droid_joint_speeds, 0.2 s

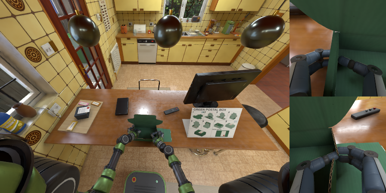R joints -16 -19 89 79 -26 21, 485 -87 36, 87 1 -49, 1 -100 1, 0, tips 0 -7 128, 12 6 129, -12 8 130. L joints -8 -15 91 51 -40 51, 507 129 18, 73 7 -68, 4 -100 -7, 8, tips 0 9 125, 12 -16 131, -12 -16 130. Torso joints 752. Base. Camera 106 3 927, 68 4 -73, 6 -100 0

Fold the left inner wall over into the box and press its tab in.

[0.00, -0.01, 0.01, 0.01, 0.00, -0.01, 1.00, 0.000, 0.000, 0.000, 0.000, 0.000, 0.000, 0.000, 0.000, 0.000, -0.01, 0.04, 0.23, -0.52, -0.32, 0.76, 1.00, 0.000, 0.007, 0.008, 0.000, 0.000, 0.000, 0.000, 0.000, 0.000, 0.000, 0.000, 0.000, 0.00]
